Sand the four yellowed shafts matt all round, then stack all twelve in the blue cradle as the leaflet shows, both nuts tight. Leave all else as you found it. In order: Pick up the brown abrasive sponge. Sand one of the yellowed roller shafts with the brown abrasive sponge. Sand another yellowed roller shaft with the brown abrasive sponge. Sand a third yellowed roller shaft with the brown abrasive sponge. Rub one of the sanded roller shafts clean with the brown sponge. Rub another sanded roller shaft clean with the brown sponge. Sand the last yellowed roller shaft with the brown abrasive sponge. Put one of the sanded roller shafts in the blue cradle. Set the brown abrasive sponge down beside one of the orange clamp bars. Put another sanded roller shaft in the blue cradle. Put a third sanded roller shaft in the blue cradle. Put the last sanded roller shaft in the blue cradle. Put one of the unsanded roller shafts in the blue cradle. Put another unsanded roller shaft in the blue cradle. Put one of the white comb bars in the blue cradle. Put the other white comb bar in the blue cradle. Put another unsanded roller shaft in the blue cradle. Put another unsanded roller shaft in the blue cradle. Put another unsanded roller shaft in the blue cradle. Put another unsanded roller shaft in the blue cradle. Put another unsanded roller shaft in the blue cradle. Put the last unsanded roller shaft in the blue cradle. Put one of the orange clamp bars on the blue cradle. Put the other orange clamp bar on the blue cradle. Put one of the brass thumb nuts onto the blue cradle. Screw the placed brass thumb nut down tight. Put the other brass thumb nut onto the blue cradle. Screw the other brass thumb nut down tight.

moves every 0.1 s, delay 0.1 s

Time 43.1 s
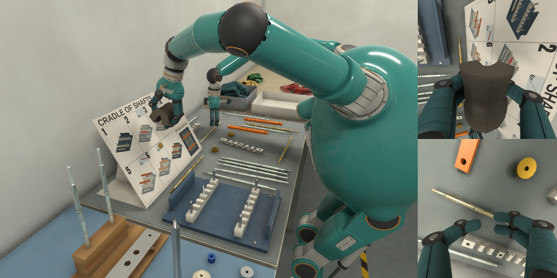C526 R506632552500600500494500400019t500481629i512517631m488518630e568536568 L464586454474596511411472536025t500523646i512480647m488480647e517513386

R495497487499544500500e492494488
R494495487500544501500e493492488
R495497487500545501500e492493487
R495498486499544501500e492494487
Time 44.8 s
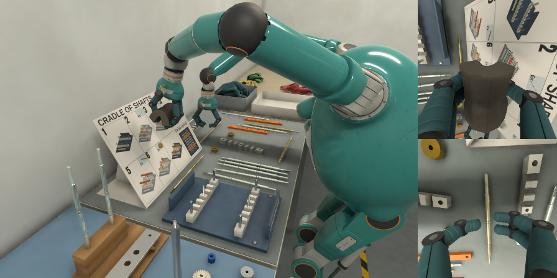C526 R499629536500600500407500536019t500481629i512517631m488518630e561531555 L464586454474596510411472536025t500523646i512480647m488480647e517513386

R500510500
R499518499500501500500
R499523499
R499524499500501500500
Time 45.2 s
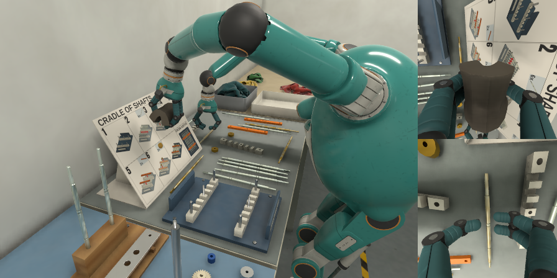C526 R499634536500600500407500537019t500481629i512517631m488518630e559536555 L464586454474596510411472536025t500523646i512480647m488480647e517513386

R500521500500501500500
R500515500
R500509500
R500505500
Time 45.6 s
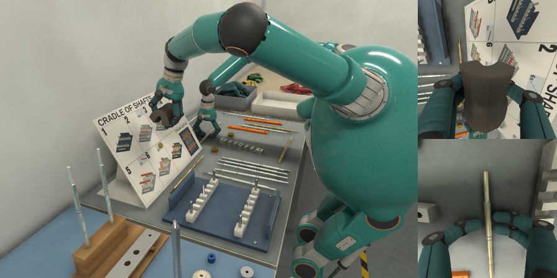C526 R499642536500600500407500538019t500482629i512517631m488518630e558542554 L464586454474596510411472536025t500523646i512480647m488480647e517513386

R500502500
Rt500499501i500501500
Rt500504501i500496500m500496500
Rm500495500
Ri500495500
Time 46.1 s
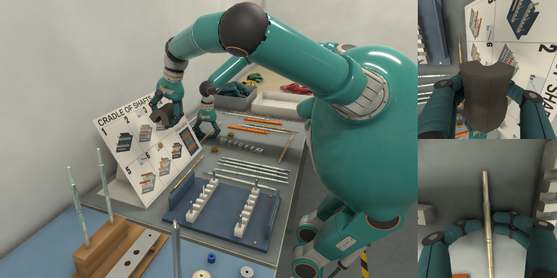C526 R499643535500600500407500538017t500483629i512516630m488517630e558542554 L464586454474596511411472536025t500523646i512480647m488480647e517513386

Rt500503500i500495500m500495500
Ri500495500m500495500
Rt500503500i500495500m500495500
Rt500500501i500495500m500495500
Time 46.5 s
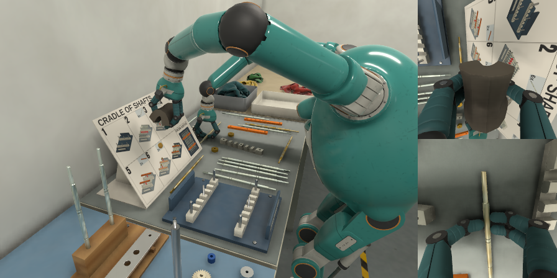C526 R499643535500600500407500538008t500486629i512511630m488511630e558542554 L464587454474596510411472536025t500523646i512480647m488480647e517513386

Rt500502499i500498499m500498499
Rt500509494i500493495m500493495
Rt500516489i500488492m500488492
Rt500517488i500486491m500486491
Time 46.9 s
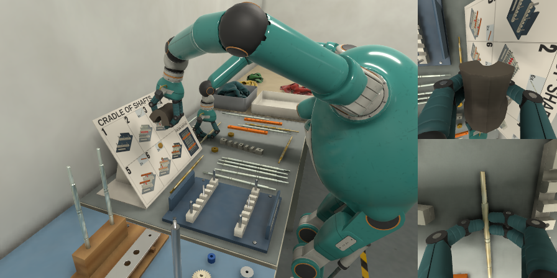C526 R499643536500600500407500538005t500487629i512509630m488509630e558542554 L464587454474596510411472536025t500523646i512480647m488480647e517514386

Rt500517489i500485492m500486492
Rm500485492
hold
hold
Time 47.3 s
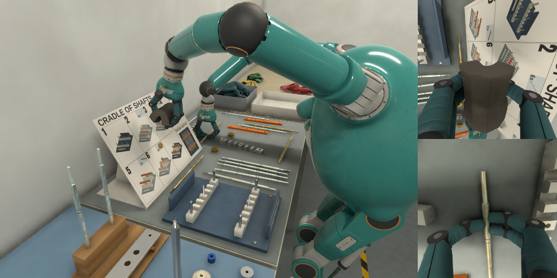C526 R499643535500600500407500538003t500489628i512508630m488508630e558542554 L464586454474596511411472536025t500523646i512480647m488480647e517513386

R501499500
R501494500e500493499
R500484500e502486500
R499474500e504481502
R500463500500497501500e507474504
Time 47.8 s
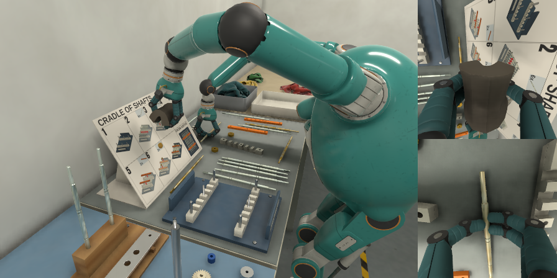C526 R499640535500600500407500538003t500489628i512508630m488508630e558539554 L464587454474596510411472536025t500523646i512480647m488480647e517514386

R502456499501491501500
R505447497502479503500
R509444496504468505500
R510443496505461506500e526459512
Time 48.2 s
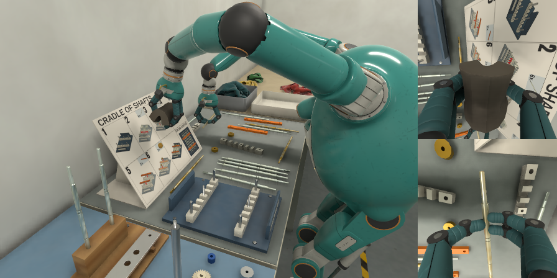C526 R500621535497600501403497522003t500489628i512508630m488508631e563526557 L464586454474596511411472536025t500523646i512480647m488480647e517514386

R511446495507458506500
R511457495509456506500
R511470495510456506500e521482511
R512484496512456505500e517486508
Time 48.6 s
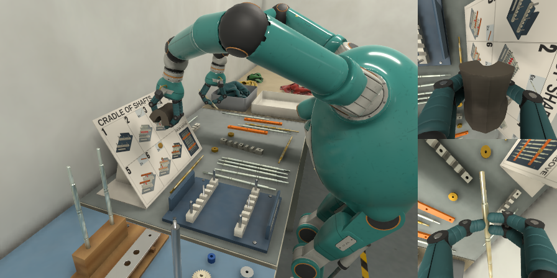C526 R505597533482598505413487453002t500489628i512508630m488508631e577509564 L464586454474596511411472536025t500523646i512480647m488480647e517514386

R511492495513456505500e514490507
R511498495515457504500
R511500495516457504500
R512500495518457504500e510494504
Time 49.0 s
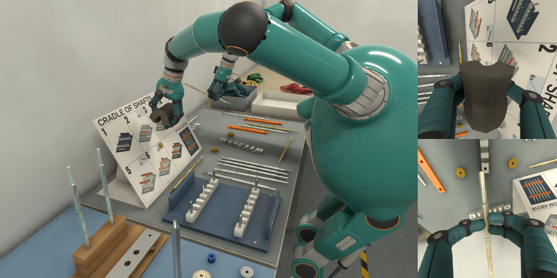C526 R509594532472596508454494411002t500489628i512508630m488508631e581506566 L464586454474596510411472536025t500523646i512480647m488480647e517513386

R512501495519458504500m500485490e509493502 L501500501500500499500
R512505495520459503500e506495501 L506501504498500496500
R511509495521460503500e503495499 L513502511497500493500
R512517496523460502500 L524508522494500487500
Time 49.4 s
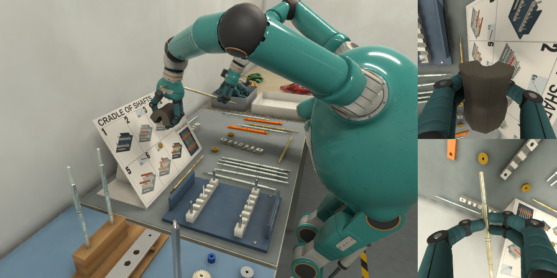C526 R514595530459590512516520403003t500489628i512508630m488508631e585504568 L465587455477597510410475537025t500523646i512480647m488480647e516514387

R512523496524461502500 L535512531492500481500
R511528496525464502500 L541514537491500478500
R510528496524467502500 L543514538490500477500e492512553
R508522496518475501500e487513497 L543513537490500477500e494517555
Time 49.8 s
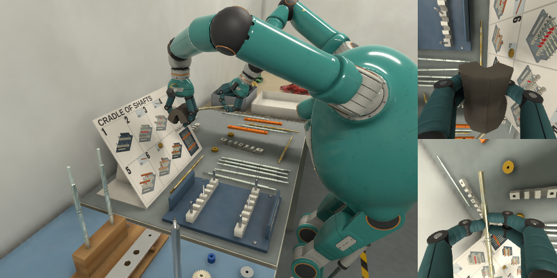C526 R519606528446583516566553447002t500489628i512508630m488508631e579507565 L482592469506600497408507538025t500523646i512480647m488480647e511517409

R505513498511484501500e493514504 L540512534491500478500e496521550
R502506500505492500500e498510505 L530510526493500483500
R501502500501498500500 L519506516496500490500
L509503507499500495500
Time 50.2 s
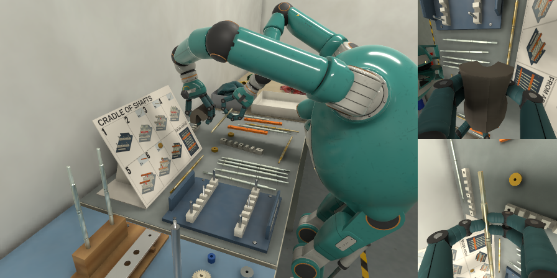C526 R520611528442580516574560470002t500489628i512508630m488508631e577511566 L497596482534593486414537535025t500523646i512480647m488480647e510524426

hold
hold
Ri500487492m500485489
B499500500
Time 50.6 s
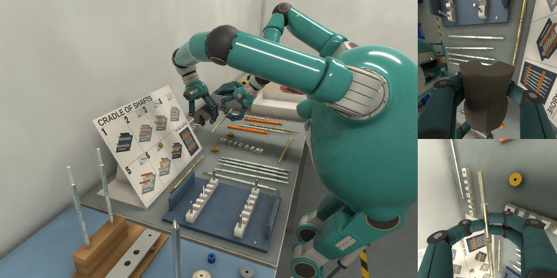C526 R521611527442580516574560470002t500489628i512508630m488508631e577511566 L499597483537592485415539535025t500523646i512480647m488480647e510525427

R500499500 B494496502
B487490505
B483488506
B488492504
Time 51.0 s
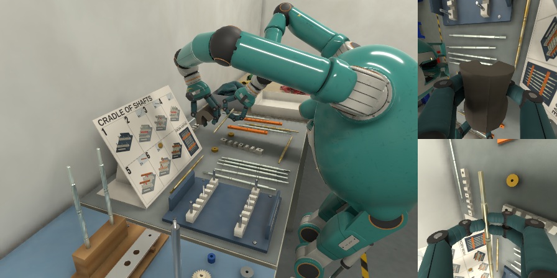C526 R525611528442580516574560470002t500489628i512508630m488508631e582511567 L504597482537592486415539534025t500523646i512480647m488480647e516525427

hold
hold
hold
hold
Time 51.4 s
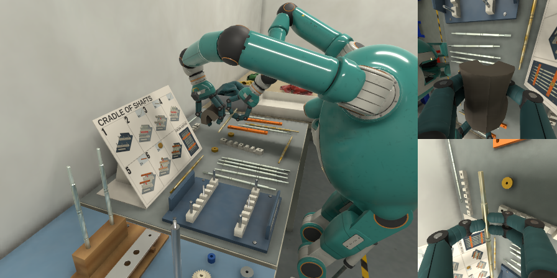C526 R526611527442580515575560470002t500489628i512508630m488508631e582511567 L504598482537592486415539534025t500523646i512480647m488480647e517525426

hold
hold
hold
hold
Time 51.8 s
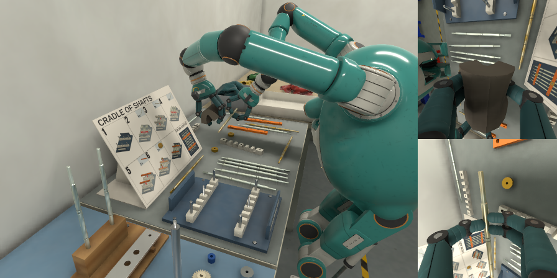C526 R526611527442580515574560470002t500489628i512508630m488508631e582511567 L505597482537592486414539534025t500523646i512480647m488480647e517525426

hold
R502499496 L505500499
R503499493 L510502502
R503499494i500487493m500484488 L513505516
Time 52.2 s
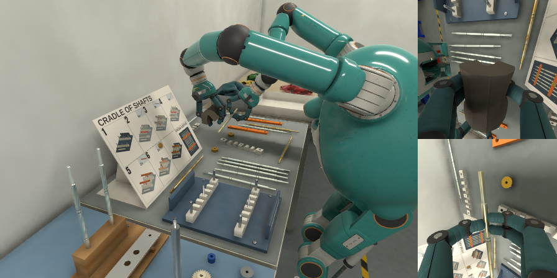C526 R527611526442580515574560470002t500489628i512508630m488508631e582511566 L507598482537592486414539534025t500523646i512480647m488480647e517525426

L515508531
L515509537
L514508536
L510506526
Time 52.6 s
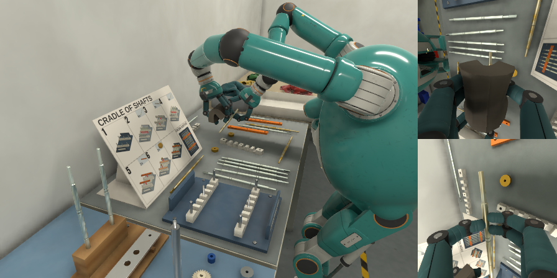C526 R527611526442580515574560470002t500489628i512508630m488508630e582511566 L512600495537592486415539534025t500523646i512480647m488480647e519528435

L507504515
L503502507
R500500500
L500500500
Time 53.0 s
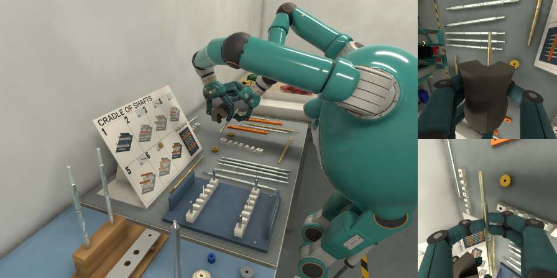C526 R527611526442580515574560470002t500489628i512508630m488508630e582511566 L515602501537592486414539534025t500523646i512480647m488480647e521531442

hold
hold
R501500500500502500500 L503504499
R501500499500504500500 L506510498
R500500499500503500500 L507516497
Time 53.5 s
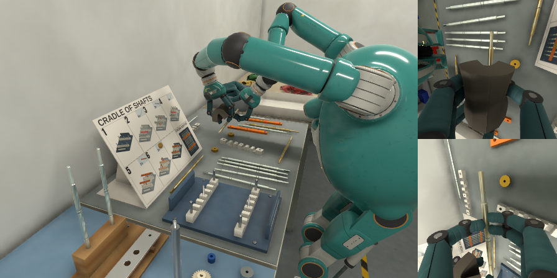C526 R528611526442580517574560468002t500489628i512508630m488508630e581511565 L516604501537592486415539534025t500523646i512480647m488480647e520531442

L507518496
L508520496
L508519497t500496499i500503499m500503499
L506514498t500488496i500509497m500509497
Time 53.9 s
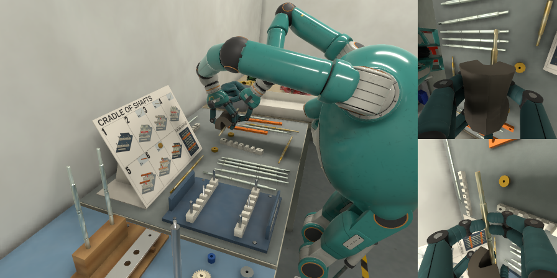C526 R528611526443580518573560468003t500489628i512507630m488509631e581511565 L519611499537592486414539534025t500522646i512480647m488480647e520533441

R500499500i500488493m500482486 L504509498t500479492i500516495m500516495
L503506498t500475488i500520492m500520492
L502504499t500481491i500515494m500515494
L501503500t500492498i500508498m500507498
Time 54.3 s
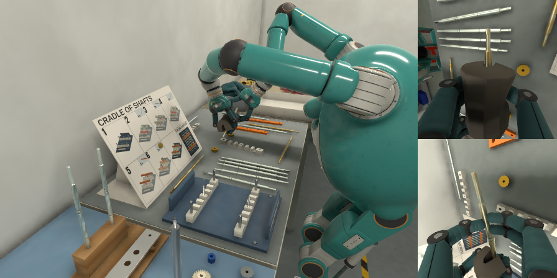C526 R528611525443580518574560469003t500489628i512507630m488510631e581511565 L520615499537592486414539534000t500504638i512495641m488495641e519535440

L501503500t500501503i500500502m500500502
Lt500504504i500498503m500498503
L501501499t500504503i500498502m500498502
Lt500502502i500499501m500499501
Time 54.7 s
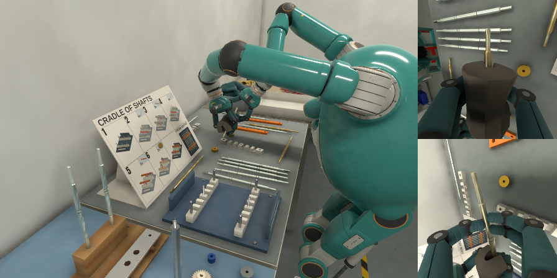C526 R528611526442580518574560469003t500489628i512507630m488510631e581511565 L521616499537592486415539534001t500509643i512491645m488492645e519535440

L501500500t500501501i500499501m500499501
Lt500501501i500499501m500499501
Lt500501501m500499501
hold
hold
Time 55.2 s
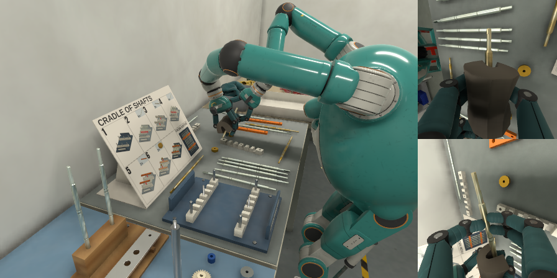C526 R528611526443580518574560469003t500489628i512507630m488510631e580511565 L521616499537592486414539534008t500514645i512488646m488489646e519535440

R500500500501501503500 L497500491499500498500t500499500i500501500
R500500500502501506500 L494500481498500495500m500501500
R500500500502501506500 L491500474497500493500i500501500e495502486
R500500500502501506500 L489500472497500493500m500501500
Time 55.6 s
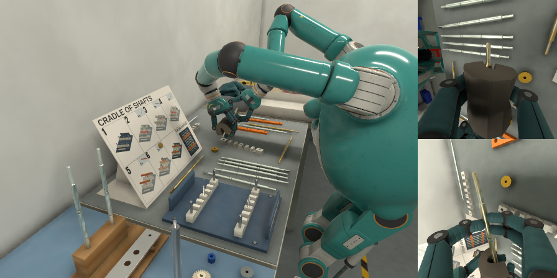C526 R527611526438576520569565470003t500489628i512507630m488510630e579513564 L519616492542589484417545533011t500516646i512487647m488487647e517536436

R501501500502500507500 L490500474497500494500
R501501500502500506500 L493500480497500494500t500498499
R500500500501500504500 L502499502
R500500500 L510500524
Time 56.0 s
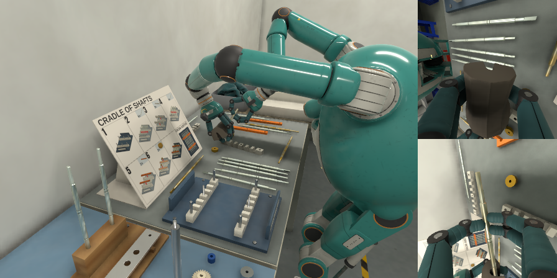C526 R527611526432569522564572472003t500489628i512507630m488509630e577516564 L516615485549585481421553531012t500516646i512487647m488487647e516538433

L516500540
L519500546
L518500543
L514500533
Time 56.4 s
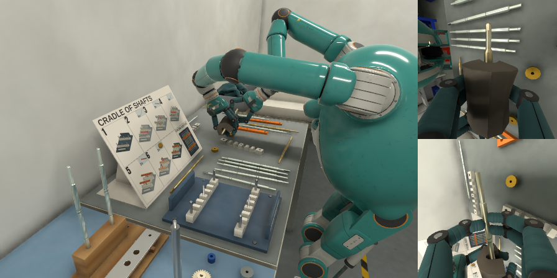C526 R527611526431569522564572472003t500489628i512507630m488509630e577516564 L523615503549585480421553531013t500517646i512487647m488487647e522543449

R500499499498501496500 L502500507502500504500
R499499499497501492500 L490501479503500508500
R499499500496501491500 L482500460504500509500e482472455
R500499500496500491500 L481501454504500509500e485471451
